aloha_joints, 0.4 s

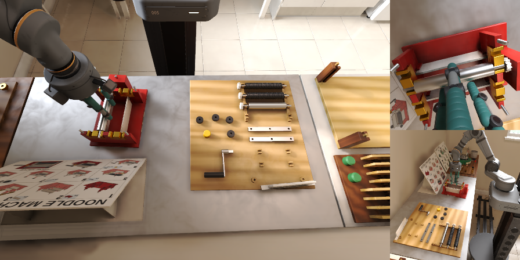R joints 49 -36 29 121 -8 36 40, 469 -187 99, -1 2 -100, -90 -44 0, 43. Torso joints 768. Base. Camera 764 80 632, -37 3 -93, 3 100 2
[0.855, -0.622, 0.510, 2.109, -0.135, 0.626, 0.702, 0.34, 0.768, 0.000, 0.000, 0.000]

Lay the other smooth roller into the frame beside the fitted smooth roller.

[0.789, -0.679, 0.398, 2.164, -0.168, 0.691, 0.689, 0.34, 0.768, 0.000, 0.000, 0.000]
